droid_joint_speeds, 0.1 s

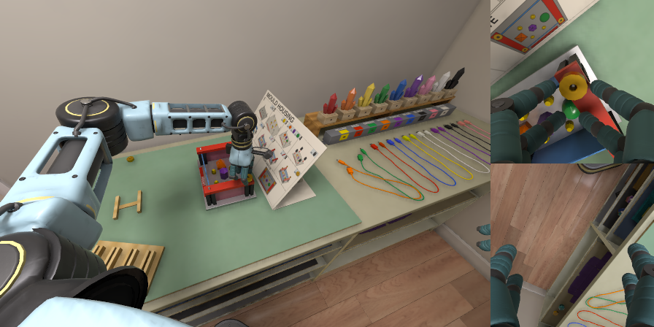R joints -25 118 31 107 115 -85 -46, 432 -340 274, 0 0 -100, 24 97 0, 112, tips 19 -66 131, 19 66 131, -19 66 131, -19 -66 131. L joints 93 49 -103 94 -89 79 -125, 506 238 115, 0 0 -100, -98 -19 0, 34, tips 19 26 131, 19 -25 131, -19 -14 128, -19 15 128. Torso joints 701. Base. Head 27 45. Camera 127 36 603, 63 32 -71, 45 -89 0

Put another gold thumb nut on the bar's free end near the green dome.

[0.00, -0.01, 0.00, 0.00, 0.00, 0.00, 0.00, 0.00, 0.000, 0.000, 0.000, 0.000, 0.000, 0.000, 0.000, 0.000, 0.000, 0.000, 0.000, 0.000, 0.00, 0.00, 0.00, 0.01, 0.00, 0.00, 0.01, 0.66, 0.000, -0.020, 0.000, 0.000, 0.017, 0.000, 0.000, -0.011, 0.003, 0.000, 0.013, 0.004, 0.000, 0.000, 0.000, 0.00, 0.00, 0.00]
